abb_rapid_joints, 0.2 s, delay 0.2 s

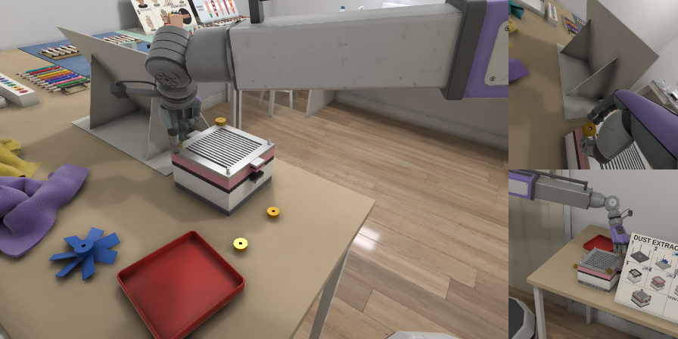R joints -15 81 225 -35 -66 73, 809 113 879, 0 1 -100, 68 -74 -1, 32, tips 15 24 122, 24 71 123, 6 70 123, -8 29 74, -18 31 67. Torso joints 695. Base. Camera 391 517 1216, 40 -71 -58, -85 -52 5
MoveAbsJ [-15.1,80.8,224.6,-34.9,-66.0,73.2], vmax, fine, tool0;
g_MoveTo 31.5;
Set_thumb [15.4,24.0,121.9];
Set_index [23.8,70.8,122.9];
Set_middle [6.4,70.2,123.3];
Set_ring [-8.0,29.4,74.1];
Set_little [-17.9,31.0,67.0];
Set_torso [694.6];
Set_base [0.0,0.0,0.0];

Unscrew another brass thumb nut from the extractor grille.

MoveAbsJ [-16.7,81.6,310.8,-34.6,-95.0,111.0], vmax, fine, tool0;
g_MoveTo 31.7;
Set_thumb [15.3,24.2,122.0];
Set_index [23.6,71.6,123.4];
Set_middle [6.6,70.2,123.3];
Set_ring [-9.0,31.0,77.5];
Set_little [-18.0,32.4,70.1];
Set_base [0.0,0.1,0.0];
